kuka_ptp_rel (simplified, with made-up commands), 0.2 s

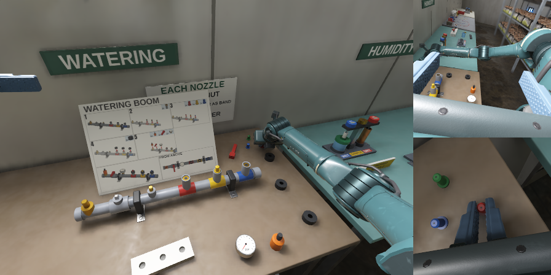R joints 49 35 -39 50 -145 52 26, 672 -441 19, 56 -19 -81, -32 -95 1, 11. L joints 42 28 5 116 -59 88 -23, 362 141 449, -8 -99 -7, -100 8 0, 110. Torso joints 457. Base. Camera 112 -24 549, 77 -22 -60, -28 -96 0

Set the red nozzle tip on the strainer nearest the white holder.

R: PTP_REL {A1 -0.22, A2 0.84, A3 0.10, A4 2.15, A5 0.14, A6 1.26, A7 0.44}
R: GRIP(8.8)
L: PTP_REL {A1 -0.04, A2 0.02, A3 0.06, A4 0.07, A5 0.04, A6 0.00, A7 0.02}
